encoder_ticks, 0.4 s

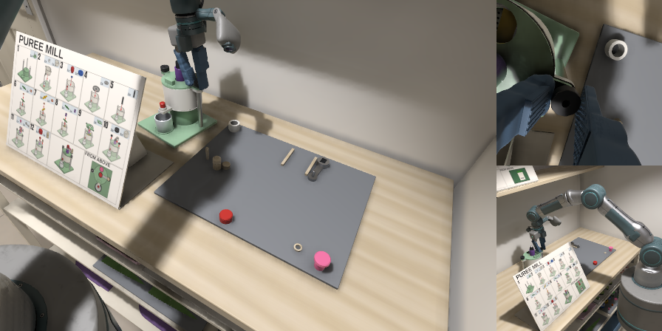R joints -18 47 71 -11 65 -160, 678 167 160, 1 -17 -98, 5 -98 17, 25. Torso joints 234. Base. Camera 113 -322 546, 64 36 -68, 54 -84 6
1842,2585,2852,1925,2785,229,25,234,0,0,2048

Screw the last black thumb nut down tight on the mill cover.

1862,2630,2766,2009,2900,806,13,234,0,0,2048
